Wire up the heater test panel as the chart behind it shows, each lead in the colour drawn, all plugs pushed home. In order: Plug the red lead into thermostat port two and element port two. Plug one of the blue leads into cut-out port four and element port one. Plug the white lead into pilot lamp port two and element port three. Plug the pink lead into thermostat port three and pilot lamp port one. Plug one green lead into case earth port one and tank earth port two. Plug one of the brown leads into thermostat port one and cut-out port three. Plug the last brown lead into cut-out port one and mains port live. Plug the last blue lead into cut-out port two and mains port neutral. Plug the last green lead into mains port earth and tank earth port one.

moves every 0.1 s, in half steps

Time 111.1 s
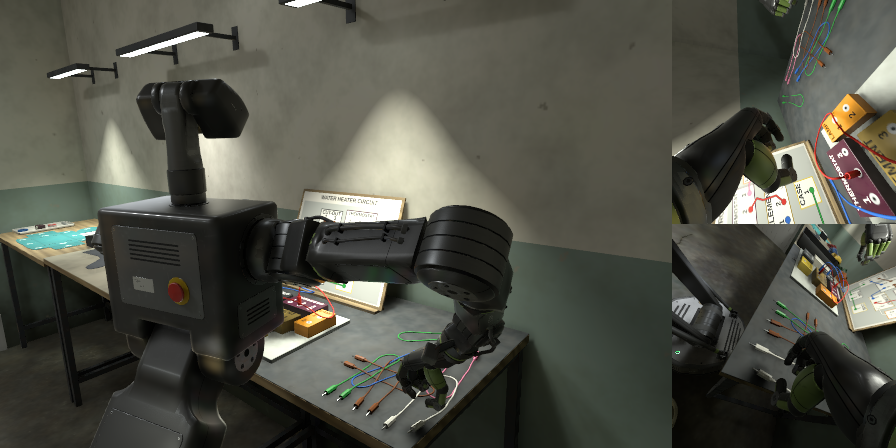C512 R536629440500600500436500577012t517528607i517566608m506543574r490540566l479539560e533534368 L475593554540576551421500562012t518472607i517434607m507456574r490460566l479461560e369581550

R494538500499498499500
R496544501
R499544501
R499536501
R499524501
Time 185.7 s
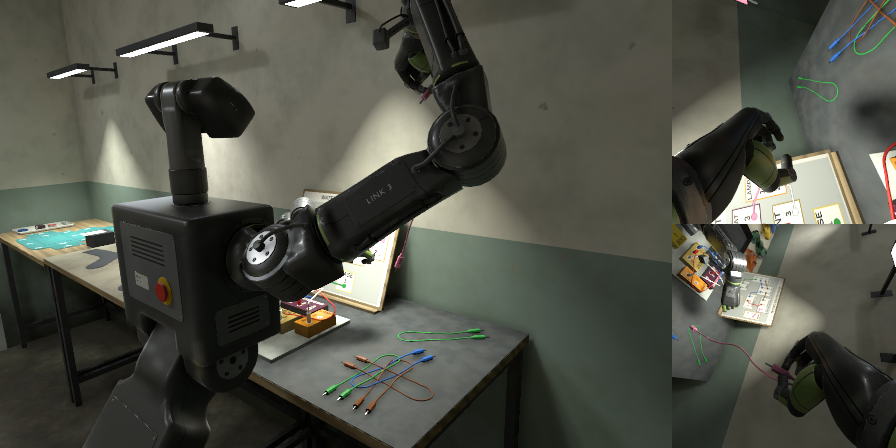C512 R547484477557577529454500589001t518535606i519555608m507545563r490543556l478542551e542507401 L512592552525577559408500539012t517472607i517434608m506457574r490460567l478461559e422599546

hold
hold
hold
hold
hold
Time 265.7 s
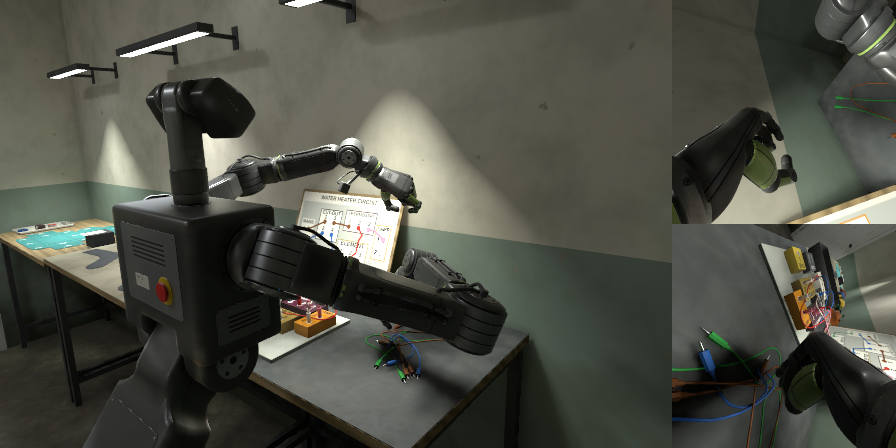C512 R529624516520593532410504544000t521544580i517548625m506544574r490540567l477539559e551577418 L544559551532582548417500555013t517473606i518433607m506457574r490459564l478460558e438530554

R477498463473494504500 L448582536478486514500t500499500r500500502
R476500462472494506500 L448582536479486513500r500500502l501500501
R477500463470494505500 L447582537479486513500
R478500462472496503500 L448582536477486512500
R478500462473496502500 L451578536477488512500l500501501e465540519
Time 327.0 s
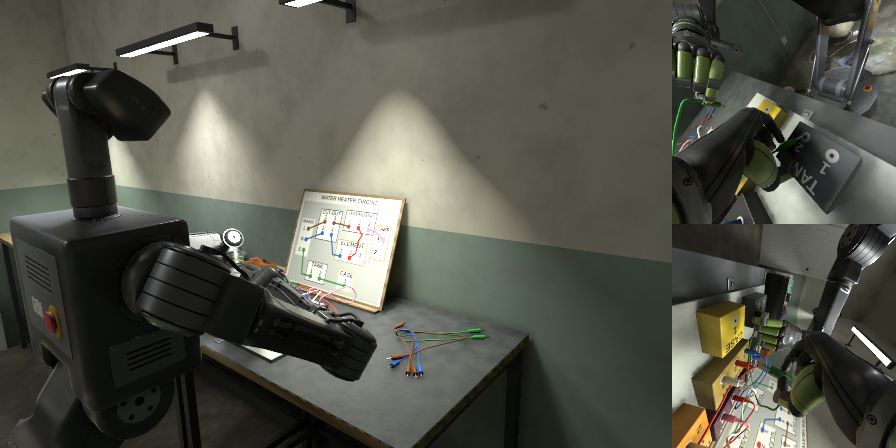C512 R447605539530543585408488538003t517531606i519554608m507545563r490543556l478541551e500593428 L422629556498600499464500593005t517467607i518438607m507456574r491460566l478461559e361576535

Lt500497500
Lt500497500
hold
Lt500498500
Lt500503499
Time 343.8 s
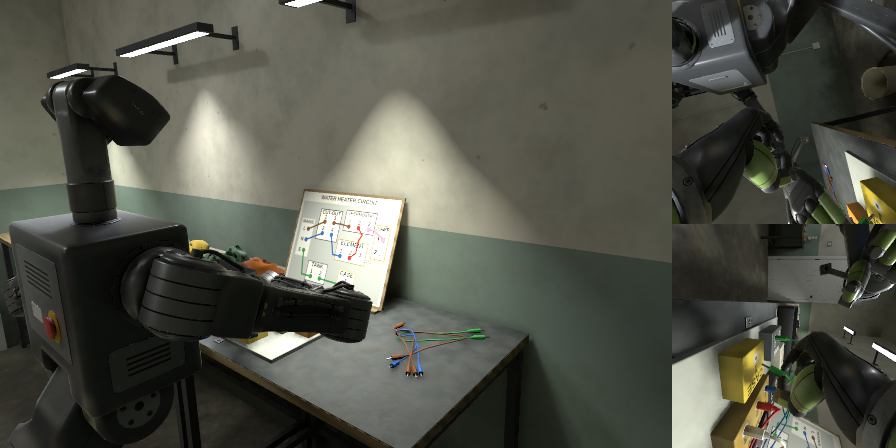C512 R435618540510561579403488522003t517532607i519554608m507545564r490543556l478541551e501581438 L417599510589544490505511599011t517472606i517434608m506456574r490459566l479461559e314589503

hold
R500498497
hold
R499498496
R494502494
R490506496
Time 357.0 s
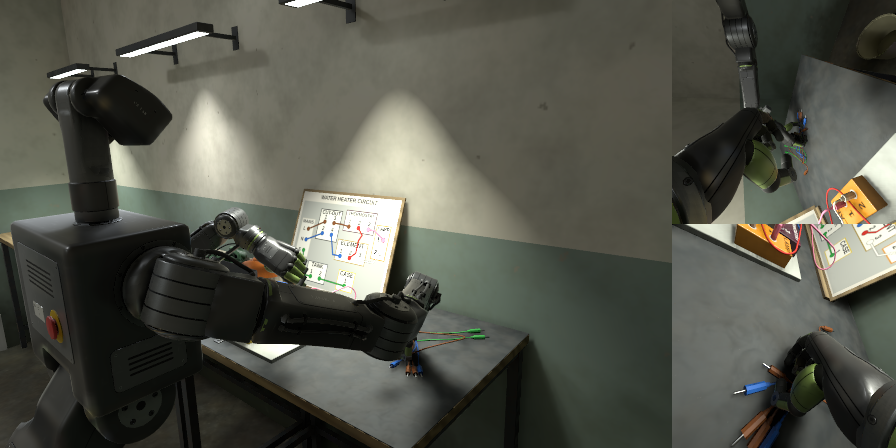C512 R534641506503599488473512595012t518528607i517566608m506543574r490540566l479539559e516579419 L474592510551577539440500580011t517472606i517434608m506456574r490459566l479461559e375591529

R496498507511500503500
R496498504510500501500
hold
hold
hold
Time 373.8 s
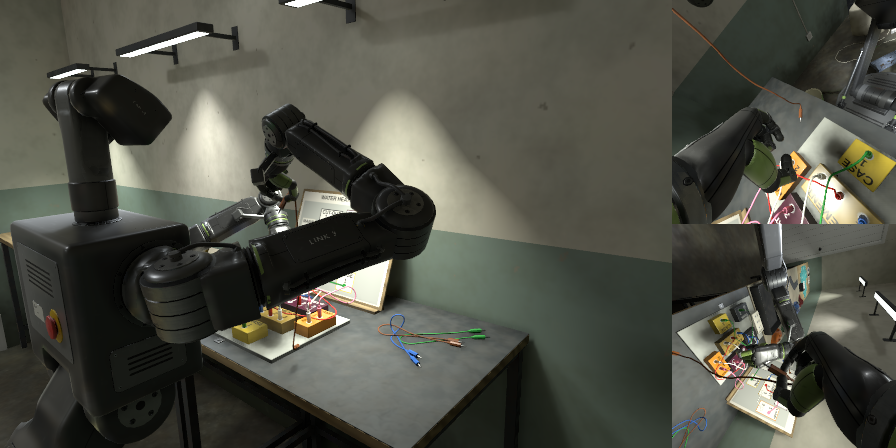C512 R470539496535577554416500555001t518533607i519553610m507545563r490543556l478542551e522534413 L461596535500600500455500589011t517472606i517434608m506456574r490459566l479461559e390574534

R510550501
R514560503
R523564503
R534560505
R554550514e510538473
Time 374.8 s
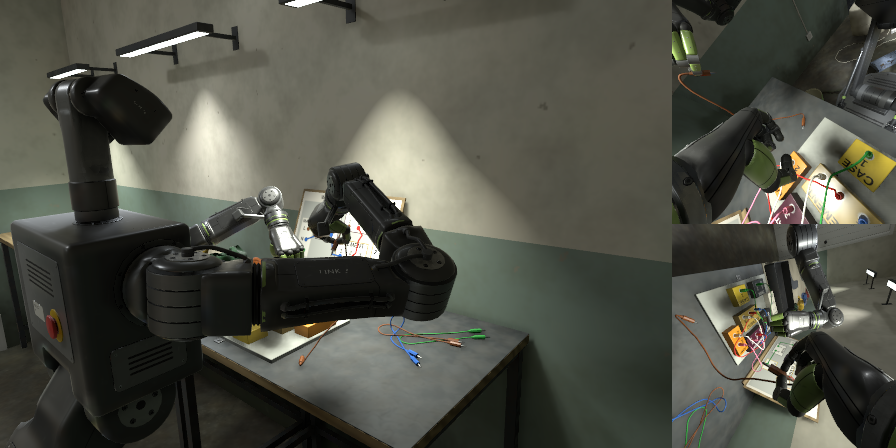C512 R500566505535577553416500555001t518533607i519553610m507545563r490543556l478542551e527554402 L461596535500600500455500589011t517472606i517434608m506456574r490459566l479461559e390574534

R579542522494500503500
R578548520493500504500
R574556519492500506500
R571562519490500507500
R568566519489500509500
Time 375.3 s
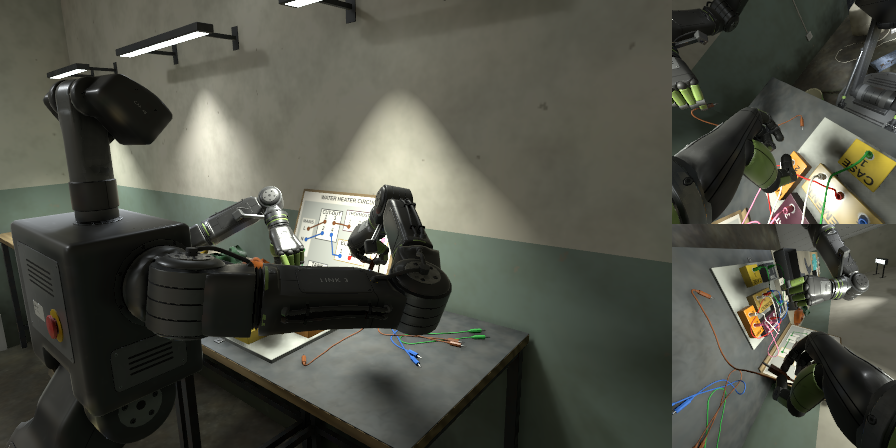C512 R521582512530583546416500555001t518533607i519553610m507545563r490543556l478542551e526561405 L462596535500600500455500589011t517472606i517434608m506456574r490459566l479461559e390574534

R565570519486500509500
R561568518486500509500
R555562515486500509500
R543544511490500507500
R528528505494500503500
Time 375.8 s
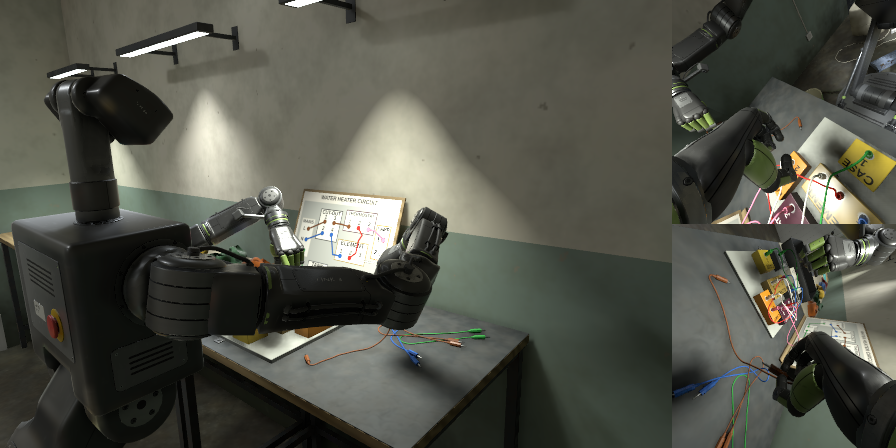C512 R534598516523590537416499554001t518533607i519553610m507545563r490543556l478542551e521564417 L462596536500600500455500589011t517472606i517434608m506456574r490459566l479461559e390574534

R513512501
hold
R497496497500502500500
hold
hold
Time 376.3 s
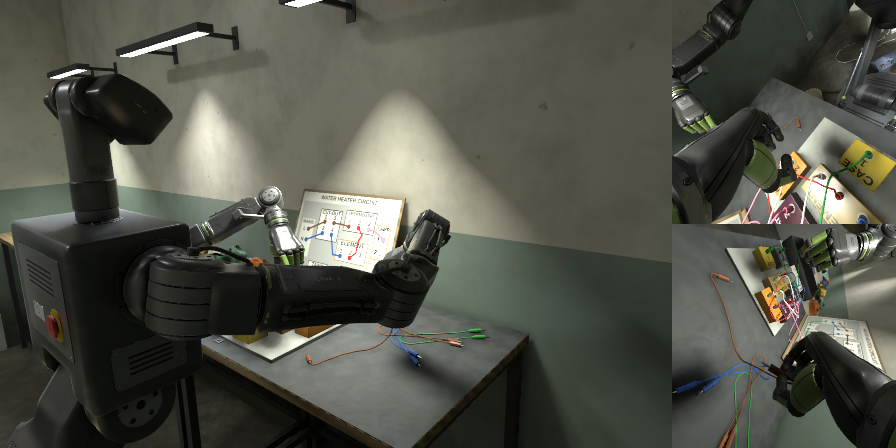C512 R536600516523591535416500555001t518533607i519553610m507545563r490543556l478542551e520564419 L461596535500600500455500589011t517472606i517434608m506456574r490459566l479461559e390574534

R501498479496500501500 L501502493500506500500
R504496456490500504500 L503508489500514500500
R506496431486500509500e517492463 L505514483500526500500e524492496
R508496418483500511500e518490456 L508518477500532500500e525484497
R506496431486500511500 L510520476500536500500e528478497
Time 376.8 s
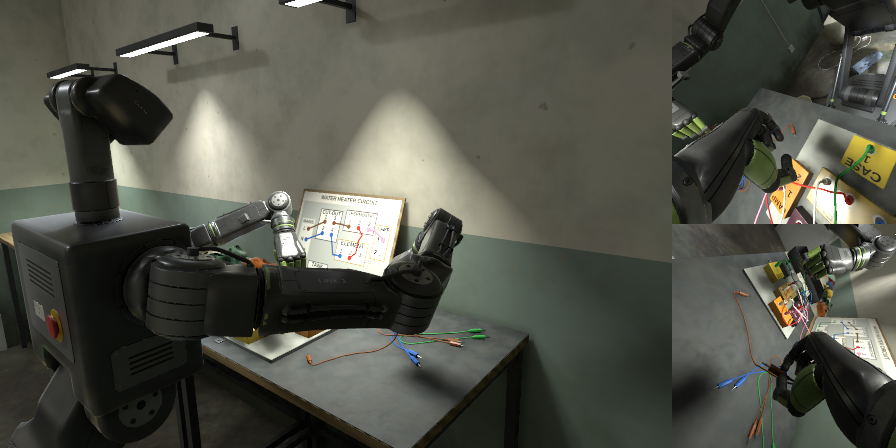C512 R538600501517595525416501555001t518533607i519553610m507545563r490543556l478542551e524563410 L463600531500600500475500597011t517472606i517434608m506456574r490459566l479461559e393572533

R504496453489500509500 L508520477500536500500e531480494
R500498477 L508520477500536500500e532480493
L508522477500536500500e535484490
R496498499 L507522479500536500500e534484488
L507520476500536500500e534478488
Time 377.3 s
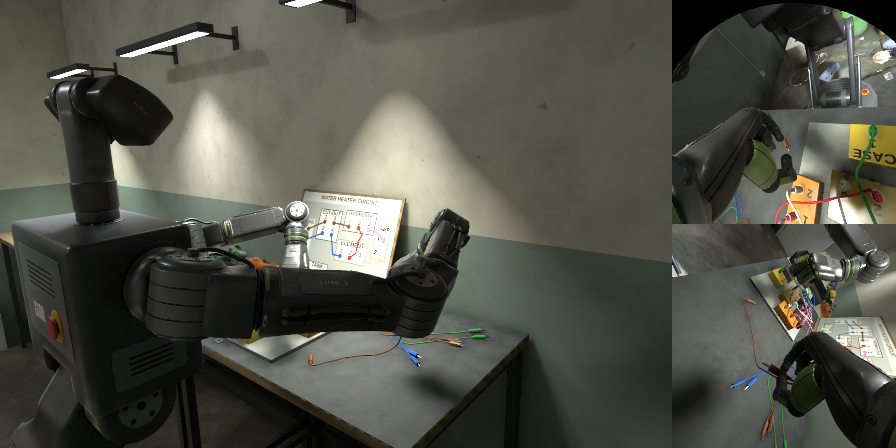C512 R539600496515597521416500555001t518533607i519553610m507545563r490543556l478542551e525563407 L466606526500600499506501600011t517472606i517434608m506456574r490459566l479461559e402567531

L507518476501536499500e535482487
L508520477501536499500e537488483
L508522477500536500500e539488480
L507522479500536500500e542486480
L507520479500536500500e538484478
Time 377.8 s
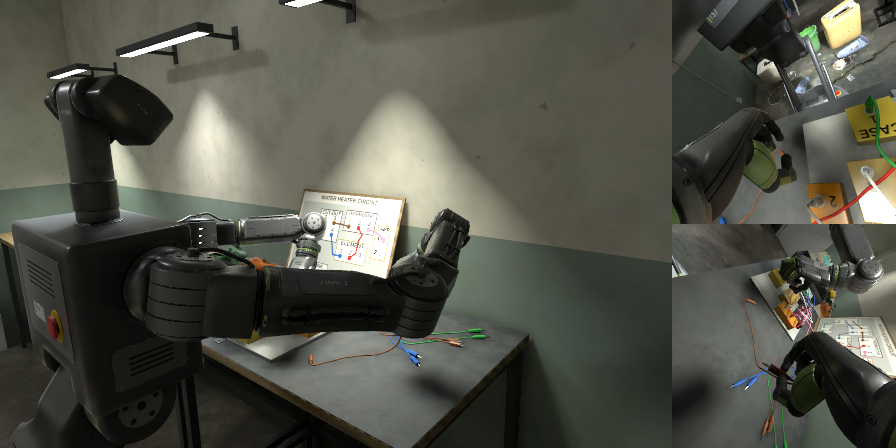C512 R539600496515597521416500555001t518533607i519553610m507545563r490543556l478542551e525563407 L469613520500600500543500590011t517472606i517434608m506456574r490459566l479461559e411563527

L505520477500536500500e539486477
L505520477500536500500e538484476
L505520477500536500500
L507520479501536499500
L507522476500536500500
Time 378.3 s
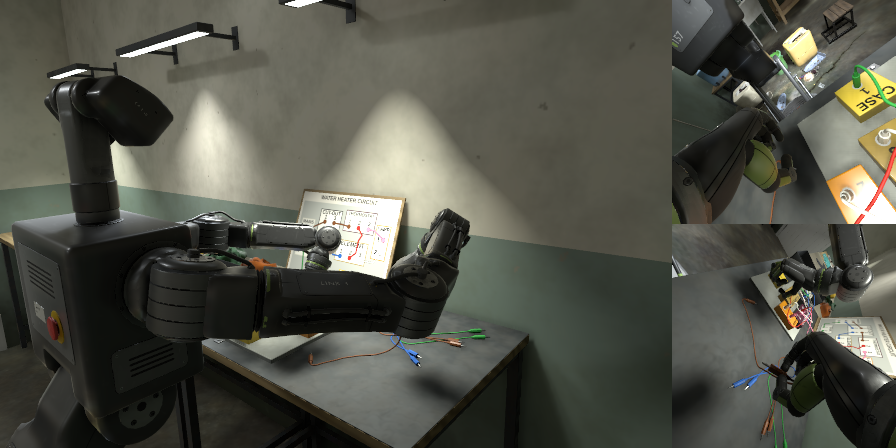C512 R539600496515597521416500555001t518533607i519553610m507545563r490543556l478542551e525563407 L472619513500600500571500570011t517472606i517434608m506456574r490459566l479461559e420561521

L505520477500536500500
L507520479500538500500
L507520479500536500500
L505520477501536499500
L504520479501536499500
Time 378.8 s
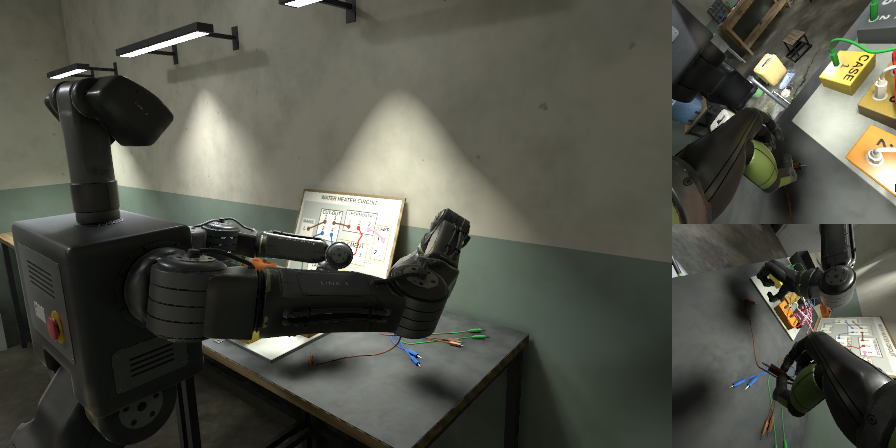C512 R539600496515597521416500555001t518533607i519553610m507545563r490543556l478542551e525563407 L475625507500600500591500541011t517472606i517434608m506456574r490459566l479461559e427563514

L505518480500532500500
L503514486500524500500
L500508492500516500500
L499502496
hold
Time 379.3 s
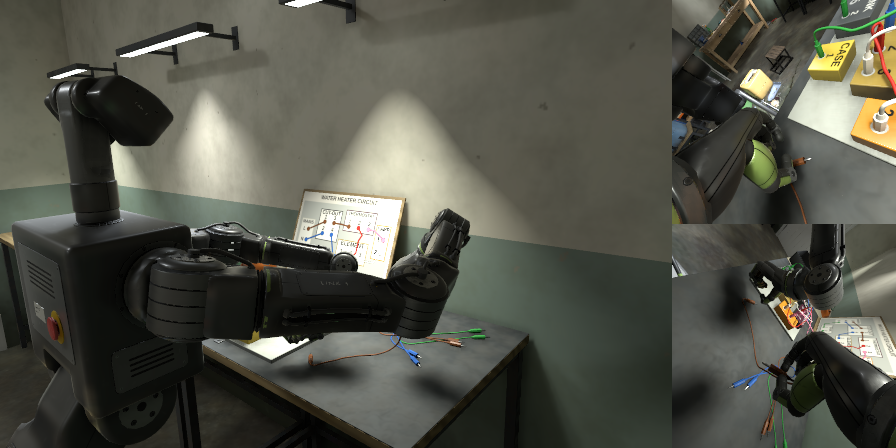C512 R539600496515597521416500555001t518533607i519553610m507545563r490543556l478542551e525563407 L476628505500600500597500525011t517472606i517434608m506456574r490459566l479461559e430565510

L497498500
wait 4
R496496501 L494498500
hold
hold
hold
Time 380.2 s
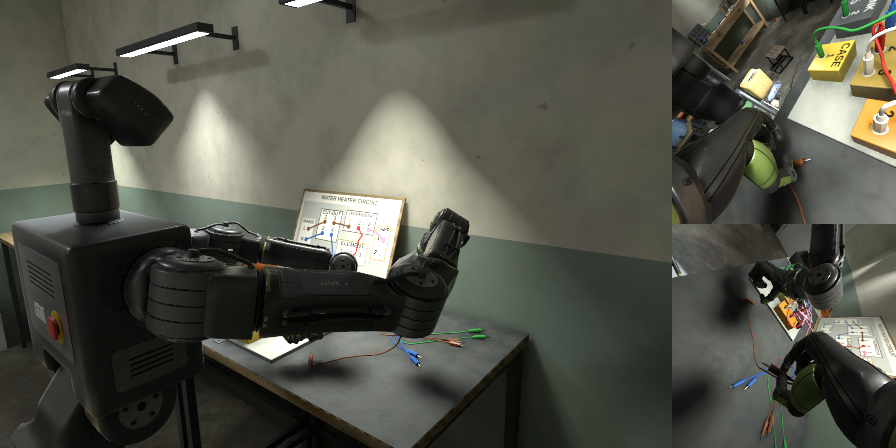C512 R539600497515597521416500555001t518533607i519553610m507545563r490543556l478542551e525563407 L476628505500600500597500526011t517472606i517434608m506456574r490459566l479461559e430565510

R496498501 L494496500
R492498506500498500500 L490496502 B501500497
R485498510 L484498504500498500500e494494509 B502499494
R482496513500496500500 L482500507500496500500 B503499491
R479498519500494500500 L477498509500496500500 B503499489
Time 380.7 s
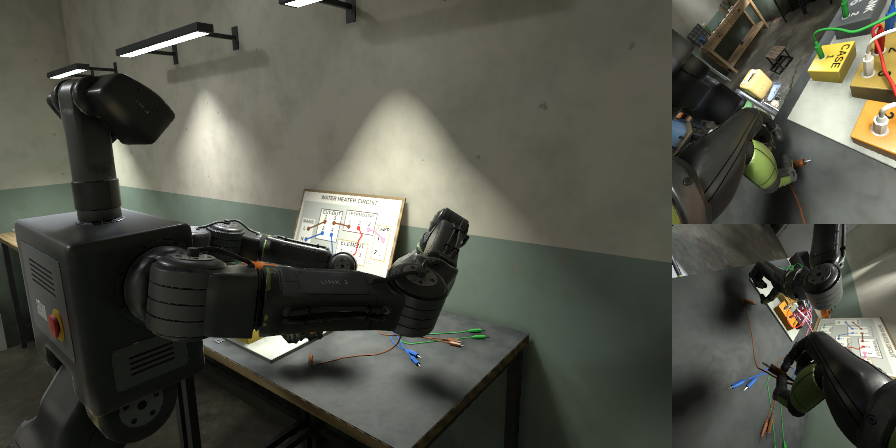C512 R538600497514597521416500554001t518533607i519553610m507545563r490543556l478542551e525563408 L476628505500600500597500525011t517472606i517434608m506456574r490459566l479461559e430564513

R475498523500494500500 L472498509500494500500 B504499486
R469496526500494500500 L466498512500492500500 B505498484
R466496529500494500500 L463498514500492500500 B505498481
R465498533500492500500 L462498513500492500500 B506498480
R462498533501492499500 L459498513500492500500 B506498479
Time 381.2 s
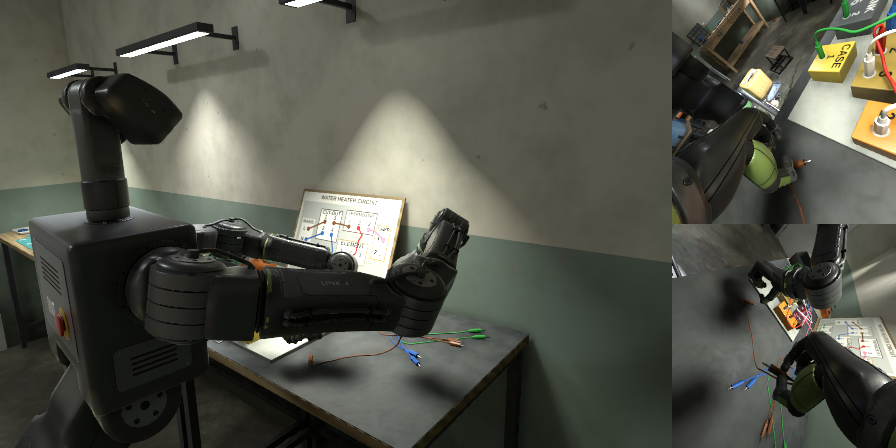C512 R538600497514597521416500555001t518533607i519553610m507545563r490543556l478542551e525563408 L476628505500600500597500526011t517472606i517434608m506456574r490459566l479461559e431565521

R461498534501490499500 L456498516500492500500 B506497478
R459498536500490500500 L456498516499490501500 B506497478
R459496536500492500500 L458498515499490501500e465496530 B507498478
R461496534500492500500 L458498515500492500500 B507498478
R462498533500492500500 L459498516500492500500 B506498479
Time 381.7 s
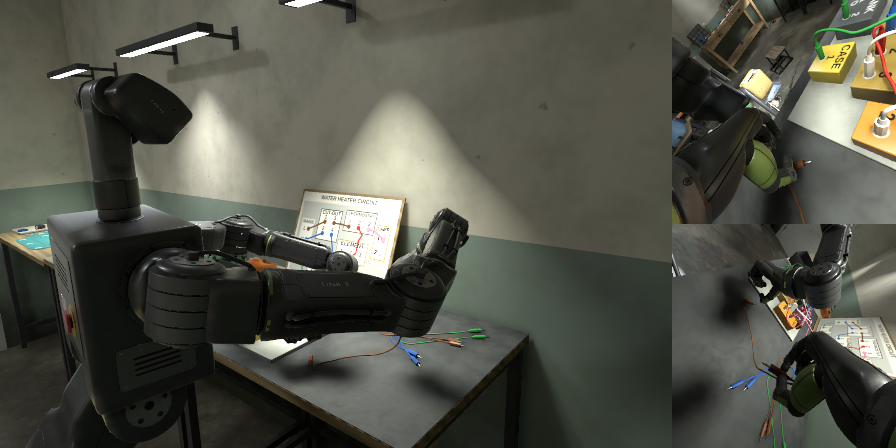C512 R538600497514597521416500555001t518533607i519553610m507545563r490543556l478542551e524563408 L475628505500600500597500525011t517472606i517434608m506456574r490459566l479461559e433564529

R465498530500492500500 L462498513500492500500 B506498480
R468496527500492500500e489492528 L466498512500492500500 B505498482
R471496524500494500500e492490526 L470498510500492500500 B505498484
R475498520500494500500 L473498507499494501500 B504498486
R479498516 L479498507500496500500 B503499488
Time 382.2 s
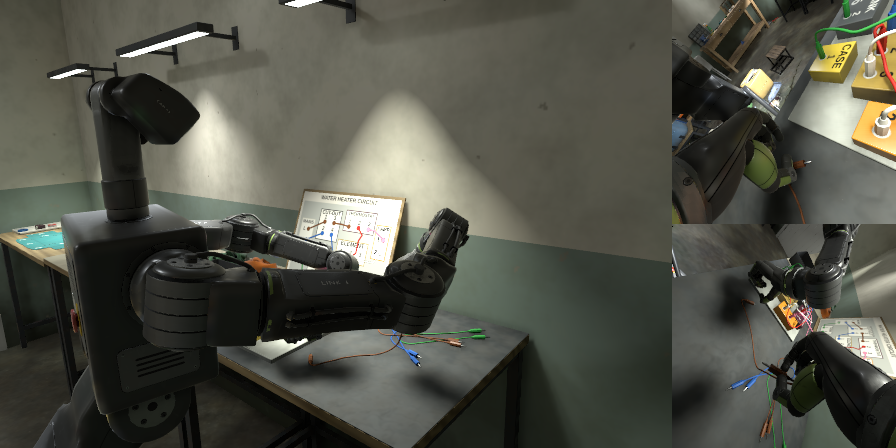C512 R538600497514597521416500554001t518533607i519553610m507545563r490543556l478542551e524562408 L476628505500600500597500526011t517472606i517434608m506456574r490459566l479461559e435565535

R485498513501496499500 L483498506500496500500 B502499491
R487498507 L486498503 B502499494
hold
R497498500
hold
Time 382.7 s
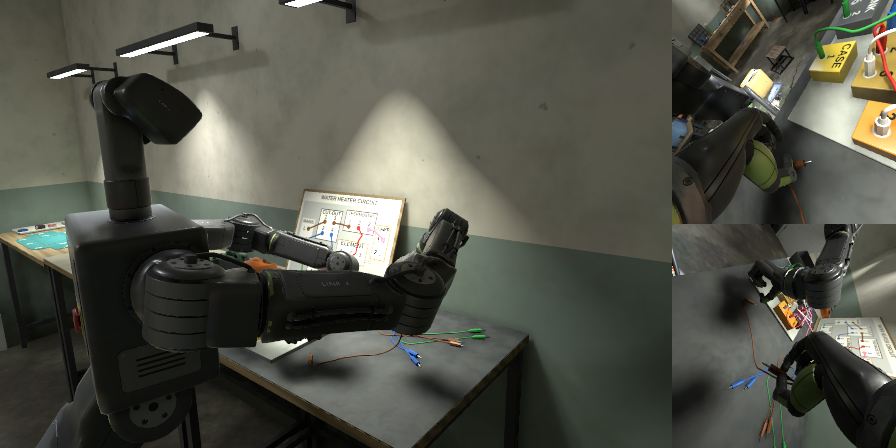C512 R538600497515597522416500555001t518533607i519553610m507545563r490543556l478542551e524562408 L476628505500600500597500526011t517472606i517434608m506456574r490459566l479461559e436565536

hold
hold
hold
L501504496500506500500
L504512493500512500500e515494490
L508520491500516500500e524490484
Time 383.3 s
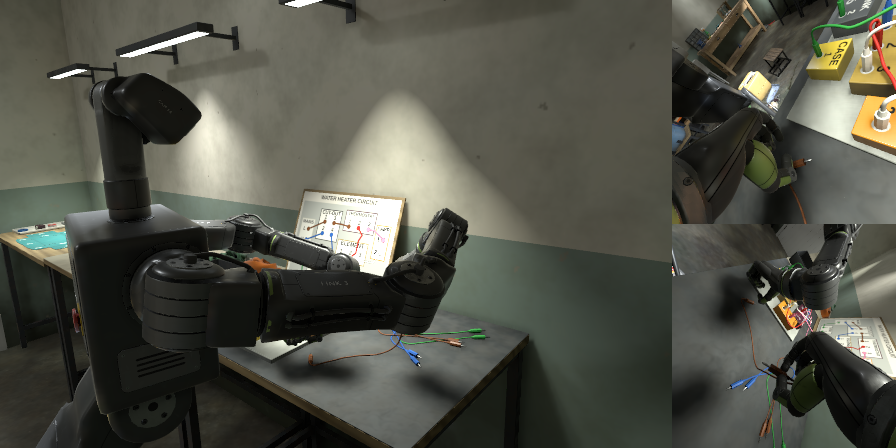C512 R538600497515597522416501555001t518533607i519553610m507545563r490543556l478542551e524562408 L476629504500600500597500523011t517472606i517434608m506456574r490459566l479461559e437564535

L510522490500520500500e528496480
L511524489500522500500
L510524490501520499500
L506526491501514499500
L503530494500508500500
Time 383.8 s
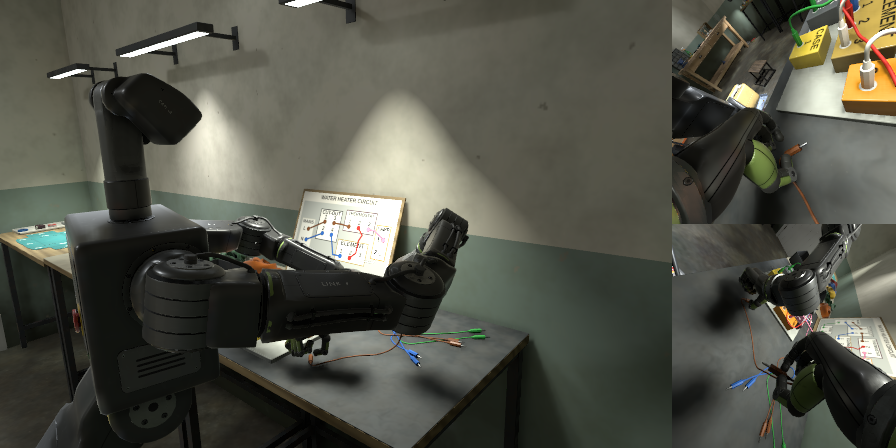C512 R538600497515597522416501555001t518533607i519553610m507545563r490543556l478542551e524562408 L479637502500600500600500504011t517472606i517434608m506456574r490459566l479461559e443566530

L500526497
L499518499
L497510500
hold
hold
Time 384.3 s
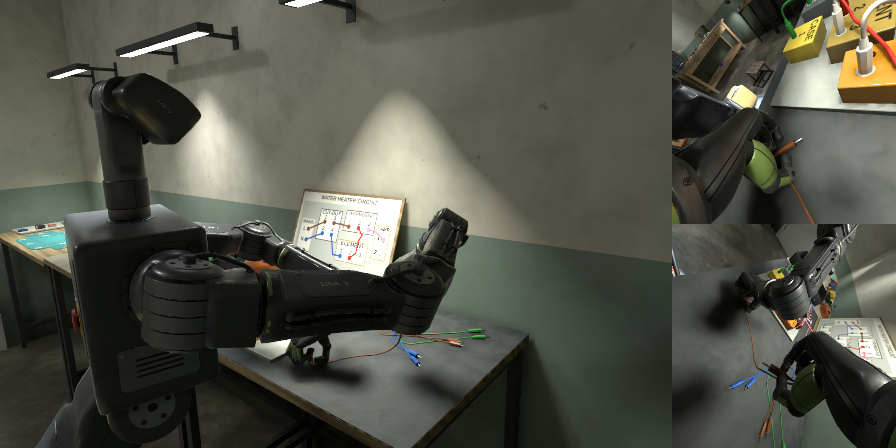C512 R538600497515596522416501555001t518533607i519553610m507545563r490543556l478542551e524562408 L479641502500600500600500503011t517472606i518434607m506456574r490460566l479461559e444568529

Lt500501501
hold
L497500500
L499496499t500496501i500504502
Li500504501
Lt500496500i500505500
L497498500t500497500i501505500
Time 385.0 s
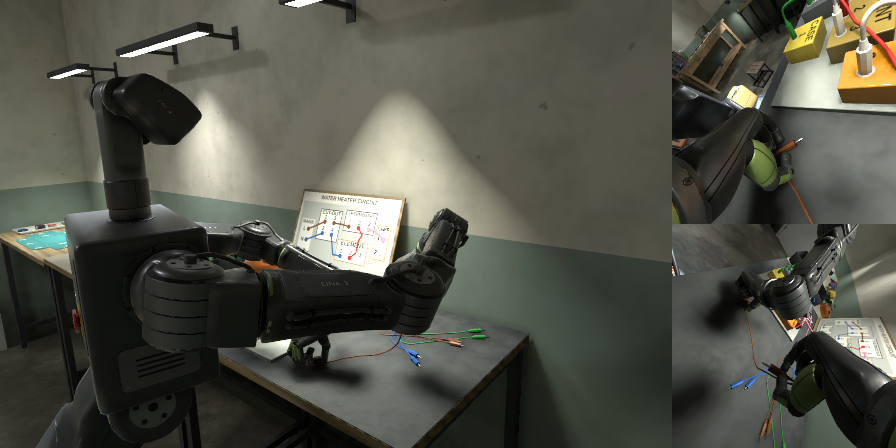C512 R538600497515597522416501555001t518533607i519553610m507545563r490543556l478542551e524562408 L479641502500600500600500503006t517468607i518438608m506456574r490459566l479461559e443568529

Li501505500
Lt500498500i501505500
Lt500498500i500505500
Lt500500499i500501499
Lt501498497i501503497m500500498r500500498l500500498
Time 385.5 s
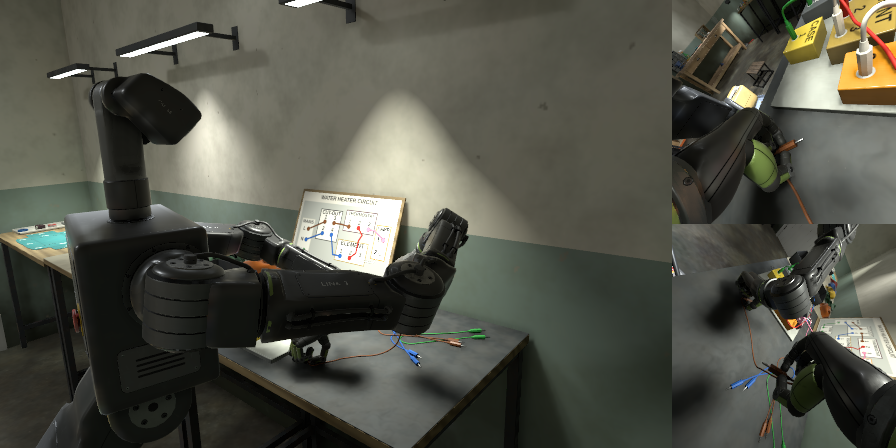C512 R538600497515597522416501555001t518533607i519553610m507545563r490543556l478542551e524562408 L479641502500600500600500503002t517467607i518443608m506456574r490459566l479461559e443568530

Lt501495496i501505496m500500497r500500497
Lm500500497l501500497
L499502499t500495498i501506498m500500497r500500497
L499504499m500500497r500500497l501499498
Lm500500497l500500498
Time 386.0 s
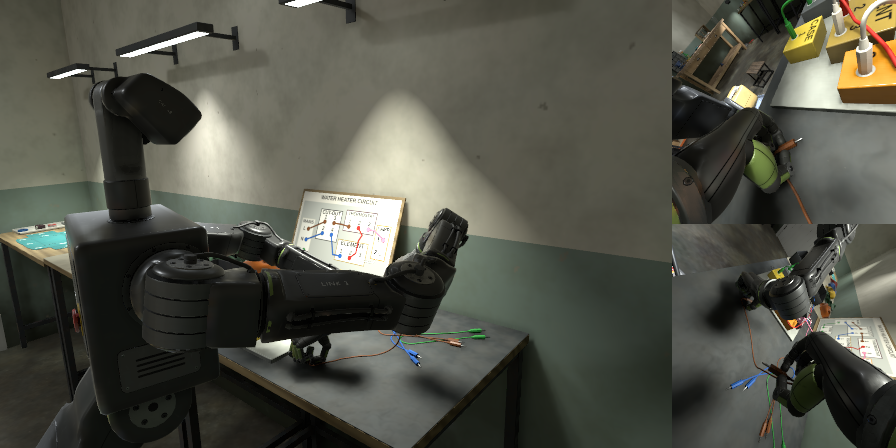C512 R538600497515597522416501555001t518533607i519553610m507545563r490543556l478542551e524562408 L479641502500600500600500503001t518466606i519444607m506456569r490460562l479460556e443568529

Lm500500497r500500497l500500498
hold
Lm500500497r500499497l500499498
L499500499t500494497i500506497m500500497l500499498
R499490499504504499500 L500482500t501492496i501508496r500499498l500499498
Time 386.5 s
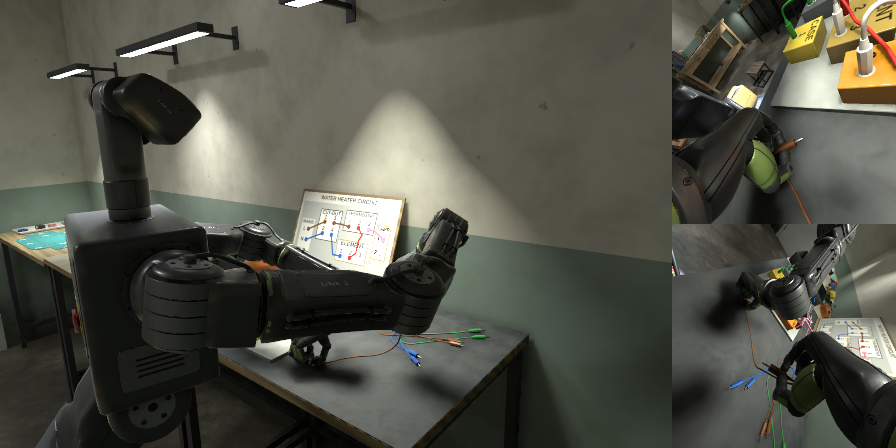C512 R538600497515596522416500555001t518533607i519553610m507545563r490543556l478542551e524562408 L479641502499600500600501503001t518466606i519444607m506456564r490459558l479459552e443568529

R497482497508510494500 L500462500499498499500m500499498r500499498
R496470496515518490500 L503438503493488499500t501491496i502509496l500499499
R496462496520524489500 L507426501487478502500r499499499l500499499e490468516
R496460496521526487500 L510426504484472502500
R497460497521526484500 L513430507482470499500
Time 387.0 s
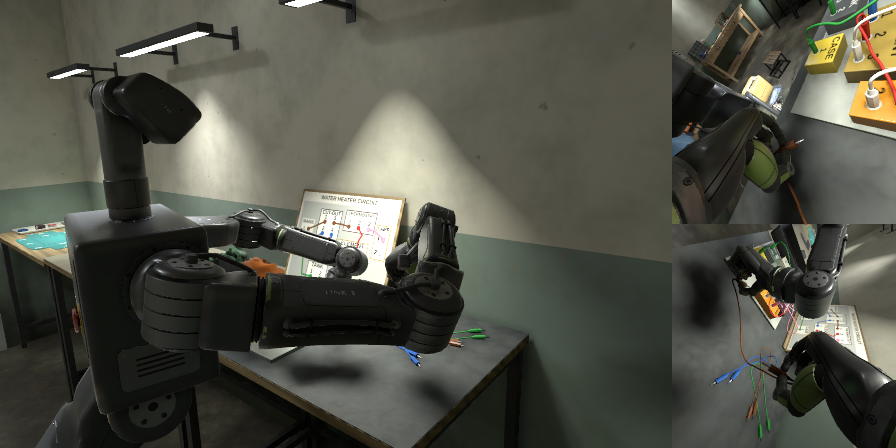C512 R538591497530590533429498570001t518533607i519553610m507545563r490543556l478542551e527563396 L481624502501600490598501520001t517465606i520444608m506455563r490458556l478458551e440561533

R496460499520526483500 L514432508480468497500
R496458499520528483500 L514432508482468496500
R497458497518528481500 L511432508483468497500e482480516
R497458497517526480500 L510432507483468495500e480478517
R496460499517526480500 L511432506484468493500e478480517
